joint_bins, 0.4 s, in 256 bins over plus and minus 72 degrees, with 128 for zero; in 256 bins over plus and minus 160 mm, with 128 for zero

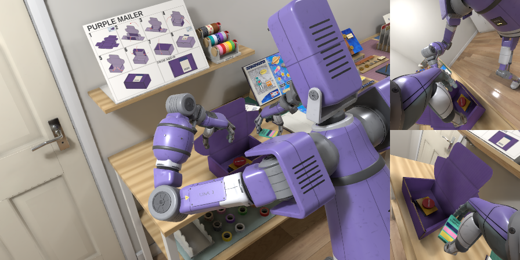R joints 69 50 -39 128 53 -81 26, 469 -136 924, 1 0 -100, 85 52 1, 66, tips 15 9 125, 23 92 127, 6 88 125, -10 43 56. L joints 83 49 -28 116 106 -95 -45, 419 144 1041, 16 -8 -98, 24 97 -4, 67, tips 15 -6 125, 24 -88 125, 6 -87 125, -10 -40 66. Torso joints 397. Base. Camera -370 639 1736, 73 -38 -56, -53 -84 -12

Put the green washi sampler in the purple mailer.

139 108 115 109 146 133 86 136 128 128 128 128 128 128 128 128 128 128 128 128 128 128 128 128 128 128 128 178 128 128 128 128 128 128 128 128 128 128 128 128 128 128 128 128
